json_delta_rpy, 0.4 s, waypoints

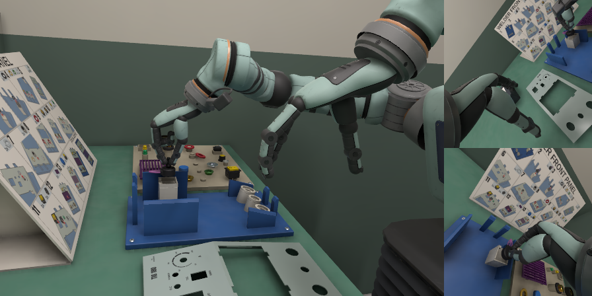R 670 -127 92, 0 0 -100, 98 -20 0, 0, tips 13 32 104, 14 46 105, 5 38 54. L 515 138 182, -1 0 -100, -100 -1 1, 81, tips 13 10 103, 18 -89 104, 3 -90 105. Base. Camera 661 447 294, -15 -94 -29, -99 13 7

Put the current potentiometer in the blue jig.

{"right": {"position": {"x": -1.0, "y": -1.1, "z": -4.0}, "rotation": {"roll": 1.1, "pitch": -1.6, "yaw": 3.3}, "thumb": {"thumb_x": 0.9, "thumb_y": 4.9, "thumb_z": -1.4}, "index": {"index_x": 0.7, "index_y": -4.7, "index_z": -1.7}, "middle": {"middle_x": 0.0, "middle_y": 0.0, "middle_z": 0.1}}}
